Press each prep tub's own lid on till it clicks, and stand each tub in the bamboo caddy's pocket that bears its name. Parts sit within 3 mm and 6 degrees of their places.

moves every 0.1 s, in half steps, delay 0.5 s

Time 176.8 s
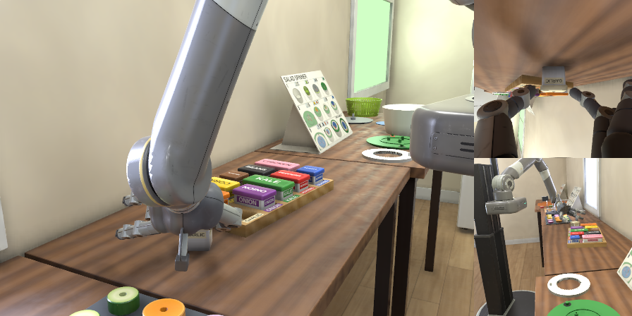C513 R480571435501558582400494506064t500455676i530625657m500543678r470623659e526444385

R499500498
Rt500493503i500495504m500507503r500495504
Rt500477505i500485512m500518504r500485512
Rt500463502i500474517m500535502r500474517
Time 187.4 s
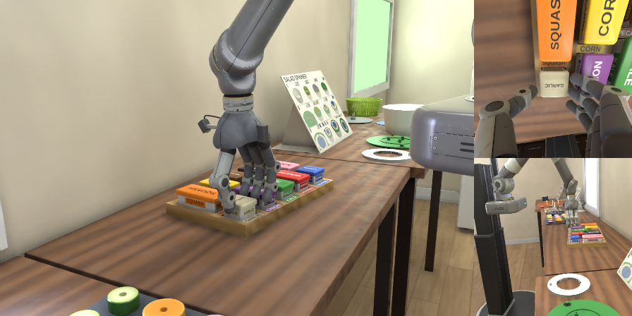C513 R502571466503600504565494576059t500458676i530540678m500541678r470539678e561424469

R514416492498500501500t500486500i500510499m500511500r500514500e569468499
R526416488497500502500t500485500i500512500m500513500r500515500e581470505
R540422483494500502500t500489500i500509500e581464485
R546432478494500502500e574458466
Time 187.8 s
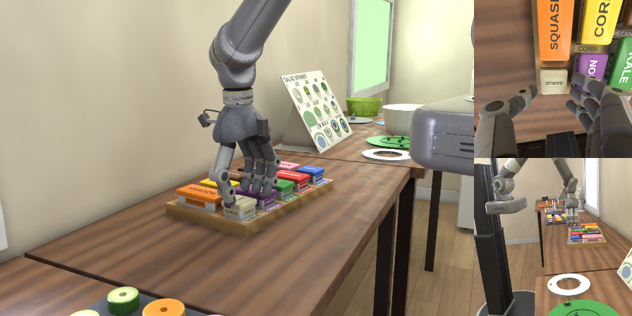C513 R502567466503600504565495576061t500458676i530544679m500543678r470539678e563422468

R542452476496500501500e563470471
R534470482496500501500e549486489
R520488493e528496501
R506498498e509500506
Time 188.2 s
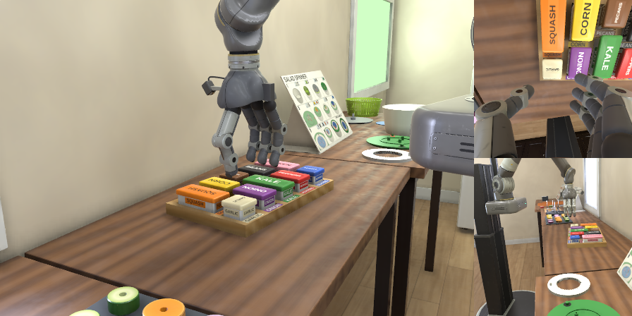C513 R506547464501600503565497576082t500447676i530552678m500552678r470552678e582412465

Re501502504
R500500500
hold
hold
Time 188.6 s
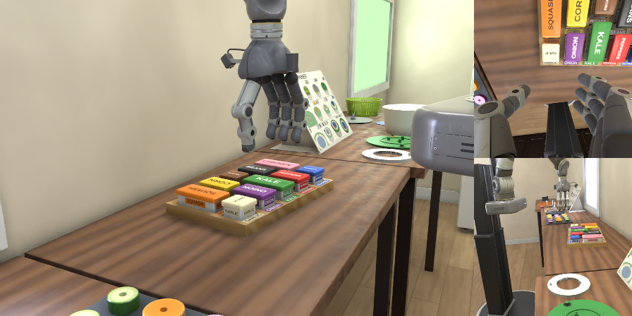C513 R515537460500600501565500576087t500444676i530554678m500554678r470554678e593407460

hold
hold
hold
hold
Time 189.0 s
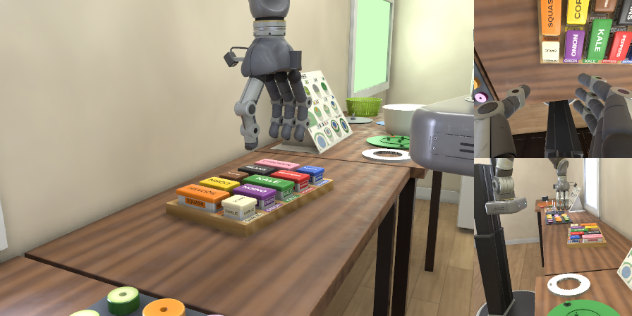C513 R515537460500600500565500576087t500444676i530554678m500554678r470554678e593408461

hold
hold
R499500498
hold
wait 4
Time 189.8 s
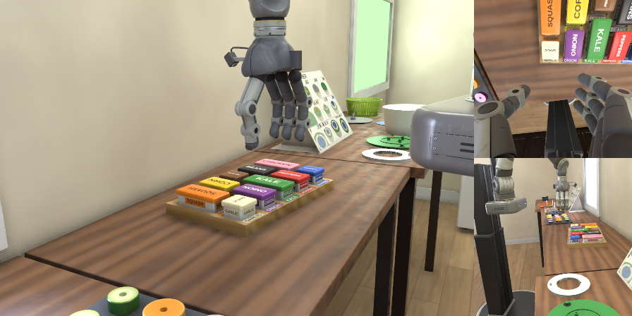C513 R515537460500600500565500576087t500444676i530554678m500554678r470554678e593408461

hold
hold
hold
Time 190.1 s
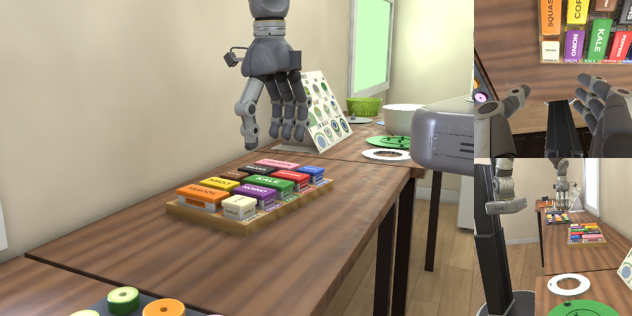C513 R515537460500600500565500576087t500444676i530554678m500554678r470554678e593408461

hold
R501500502
done
